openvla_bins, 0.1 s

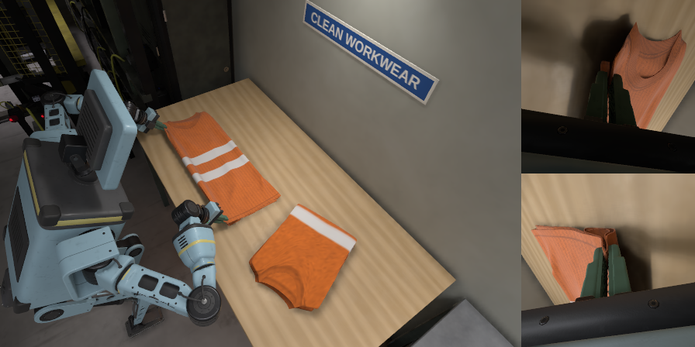R -144 181 1219, 53 22 82, -67 71 23, 4. L -481 -229 1537, 52 21 83, 66 -72 -23, 4. Base. Camera 1104, 3 -63 -78

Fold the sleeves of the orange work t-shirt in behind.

127 130 129 127 127 128 4 127 129 129 128 128 128 0 128 128 128
